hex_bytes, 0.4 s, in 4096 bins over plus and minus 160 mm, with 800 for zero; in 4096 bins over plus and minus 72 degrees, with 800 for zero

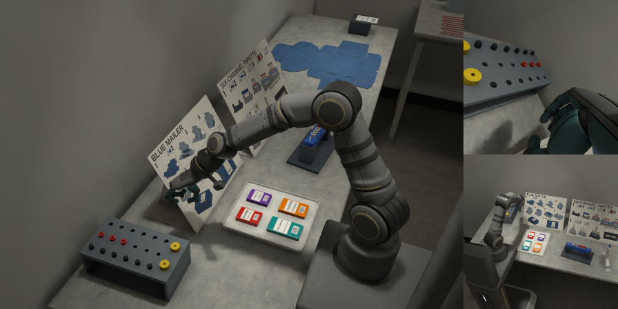R -120 848 834, -1 100 1, -100 -1 -5, 12, tips 15 22 90, 14 57 91, 5 36 62. Base. Camera 991, 1 63 78, 100 -2 0

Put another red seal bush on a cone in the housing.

A20C1E88B80580877AD9F800800800800800800800800800800800800
